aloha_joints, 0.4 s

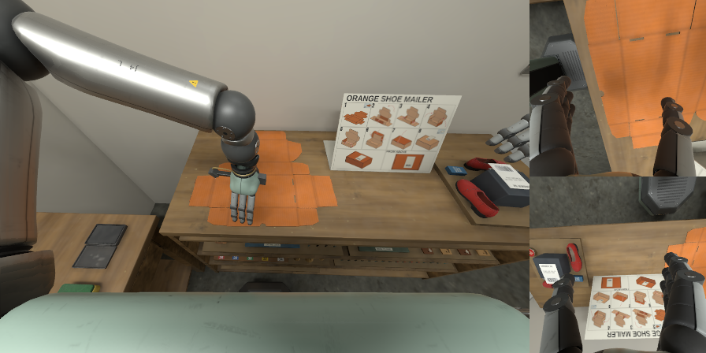R joints 4 140 -7 99 -78 49 9, 378 -539 360, 0 0 -100, 0 100 0, 126, tips 0 -75 145, 23 74 147, 0 74 147, -23 74 147. L joints 117 18 -112 124 -66 11 2, 409 48 120, 6 0 -100, 98 -21 6, 126, tips 0 76 145, 23 -74 147, 0 -74 147, -23 -74 147. Torso joints 738. Base. Head 0 53. Camera 128 -2 597, 60 0 -80, 0 -100 0
[2.038, 0.309, -1.949, 2.160, -1.155, 0.187, 0.030, 1.00, 0.000, 0.076, 0.145, 0.023, -0.074, 0.147, 0.000, -0.074, 0.147, -0.023, -0.074, 0.147, 0.064, 2.446, -0.120, 1.724, -1.370, 0.857, 0.159, 1.00, 0.000, -0.075, 0.145, 0.023, 0.074, 0.147, 0.000, 0.074, 0.147, -0.023, 0.074, 0.147, 0.738, 0.000, 0.000, 0.000, 0.001, 0.921]

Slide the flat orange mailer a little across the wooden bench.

[1.968, 0.330, -1.983, 2.209, -1.157, 0.075, 0.258, 1.00, 0.000, 0.076, 0.145, 0.023, -0.074, 0.147, 0.000, -0.074, 0.147, -0.023, -0.074, 0.147, 0.065, 2.446, -0.122, 1.723, -1.370, 0.857, 0.158, 1.00, 0.000, -0.075, 0.145, 0.023, 0.074, 0.147, 0.000, 0.074, 0.147, -0.023, 0.074, 0.147, 0.738, 0.000, 0.000, 0.000, 0.001, 0.921]
